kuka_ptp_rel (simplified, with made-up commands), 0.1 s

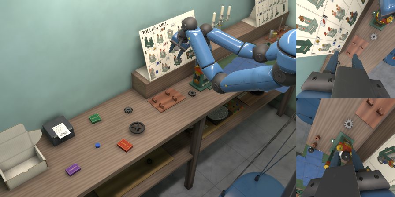R joints -19 49 54 0 -104 -115, 663 -14 180, 0 -1 -100, 72 70 0, 37. L joints -4 43 90 0 -111 -69, 696 177 317, 39 -2 -92, -88 -30 -36, 44. Torso joints 757. Base. Camera -271 1177 1224, 57 -48 -67, -64 -77 1

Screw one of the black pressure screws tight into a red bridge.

R: PTP_REL {A1 -0.01, A2 0.03, A3 -0.01, A4 -0.01, A5 0.01, A6 -11.30}
